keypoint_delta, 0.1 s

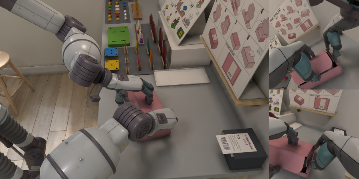R 63 691 562, -11 90 41, 96 0 26, 33, tips 21 20 153, 22 94 154, 8 54 90. L -7 659 642, 21 97 9, -93 23 -28, 72, tips 21 -12 153, 30 -104 154, 6 -104 154. Base. Camera 775, -2 67 74, 100 2 0

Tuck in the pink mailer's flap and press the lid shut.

R497516504506501500497501497t500501500i499499500m500500500 L507507502516496505486502496t501492500i500500500m501500500
